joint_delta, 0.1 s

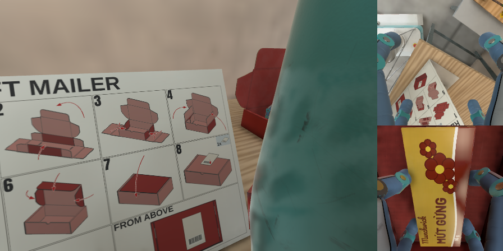R joints 47 117 -120 88 -34 30 22, 88 -734 821, 1 -1 -100, -16 99 -1, 80, tips 0 -47 123, 45 0 123, 0 46 123, -46 0 123. L joints 110 71 -84 111 -63 90 106, 404 236 1128, 2 -1 -100, 71 71 0, 113, tips 0 63 123, 63 0 123, 0 -63 123, -64 0 123. Torso joints 445. Base. Head -57 27. Camera 126 -77 1068, 48 -75 -45, -84 -54 0

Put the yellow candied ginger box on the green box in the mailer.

R502499494499515498486485t500517497i474501494m499473494r527501494 L500499500500500500500501t500500500i500500500m500500500r500500500 B500500500 E501500
